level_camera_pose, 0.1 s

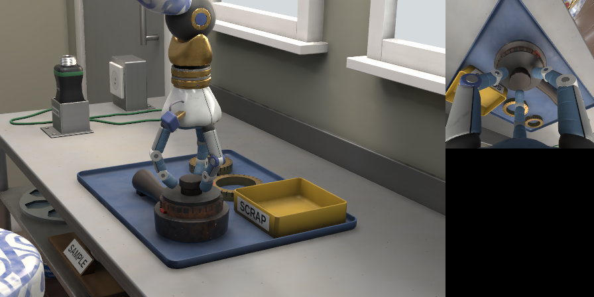R -44 388 1096, 1 100 1, -68 0 73, 46, tips 0 -31 146, 27 16 146, -27 15 146. Camera 481, 0 30 96, 100 -1 0
R489597524501600501432500573046t500500500i500500500m500500500

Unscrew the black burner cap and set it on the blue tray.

R489597524500600500474500597046i500499500
